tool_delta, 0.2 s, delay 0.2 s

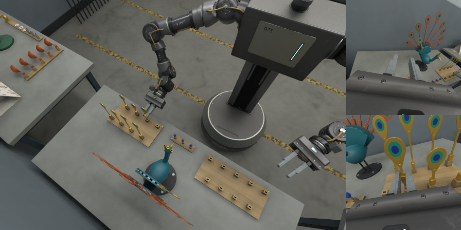R -184 950 464, -54 21 -82, -84 -1 55, 13. L 357 684 120, -83 20 -53, -54 0 84, 30. Base. Camera 1031, -3 90 44, 100 4 0

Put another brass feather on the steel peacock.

R509488510500500500495 L500500500 B500500500
